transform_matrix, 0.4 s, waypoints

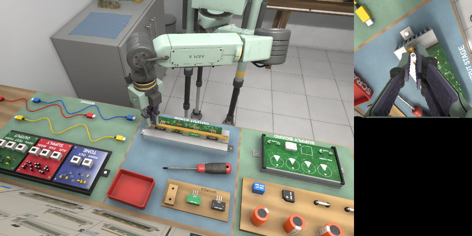R 697 -70 77, 0 0 -100, -92 40 0, 7. Camera 1102 182 622, -61 -24 -75, -36 93 -1
matrix: -0.403 -0.915 0.003 0.697 -0.915 0.403 -0.004 -0.070 0.002 -0.004 -1.000 0.077; gripper: 0.007

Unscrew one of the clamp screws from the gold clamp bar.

matrix: 0.542 -0.840 0.004 0.692 -0.840 -0.542 -0.001 -0.071 0.003 -0.003 -1.000 0.077; gripper: 0.000
